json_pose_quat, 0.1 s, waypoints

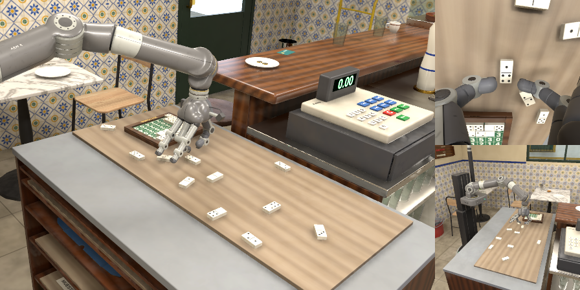R 760 -29 58, -6 -2 -100, -94 -33 7, 31, tips 0 -28 158, 30 123 158, 0 26 160, -30 125 157. Base. Camera 80 -1200 738, 49 75 -44, 85 -52 7
{"arm": {"position": [0.760, -0.029, 0.058], "rotation": [0.026, 0.816, -0.577, -0.019], "gripper": 0.031, "thumb": [0.000, -0.028, 0.158], "index": [0.030, 0.123, 0.158], "middle": [0.000, 0.026, 0.160], "ring": [-0.030, 0.125, 0.157]}, "base": [0.000, 0.000, 0.000]}

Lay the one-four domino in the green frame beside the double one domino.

{"arm": {"position": [0.758, -0.029, 0.031], "rotation": [0.028, 0.820, -0.571, -0.019], "thumb": [0.000, -0.027, 0.158], "index": [0.030, 0.125, 0.156], "middle": [0.000, 0.024, 0.160], "ring": [-0.030, 0.125, 0.156]}, "base": [-0.001, 0.000, 0.000]}
